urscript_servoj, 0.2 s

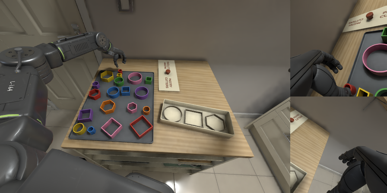R joints -6 124 23 118 -78 57 -136, 466 -293 321, 0 0 -100, 100 0 0, 81, tips 13 -10 103, 18 89 104, 3 90 105, -11 90 102, -24 88 86. L joints 91 51 -101 62 104 -45 -15, 660 362 100, -1 -1 -100, -93 36 1, 41, tips 13 -12 105, 20 -65 106, 5 -66 105, -9 -33 56, -18 -33 50. Torso joints 704. Base. Head 18 51. Camera 126 25 529, 60 20 -77, 32 -95 0
servoj([-0.1072, 2.1660, 0.3966, 2.0638, -1.3632, 0.9948, -2.3743]) # right
rq_move(0) # right
set_thumb([0.013, -0.010, 0.103]) # right
set_index([0.018, 0.089, 0.104]) # right
set_middle([0.003, 0.090, 0.105]) # right
set_ring([-0.011, 0.090, 0.102]) # right
set_little([-0.024, 0.088, 0.086]) # right
servoj([1.5837, 0.8972, -1.7629, 1.0876, 1.8238, -0.7872, -0.2547]) # left
rq_move(127) # left
set_thumb([0.013, -0.012, 0.105]) # left
set_index([0.020, -0.065, 0.106]) # left
set_middle([0.005, -0.066, 0.105]) # left
set_ring([-0.009, -0.033, 0.056]) # left
set_little([-0.018, -0.033, 0.050]) # left
set_torso([0.704])
set_base([0.000, 0.000, 0.0000])
set_head([0.3211, 0.8830])

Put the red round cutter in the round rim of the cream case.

servoj([1.4630, 0.8319, -1.6641, 0.8406, 1.9637, -0.8133, -0.5555]) # left
rq_move(128) # left
set_ring([-0.009, -0.034, 0.056]) # left
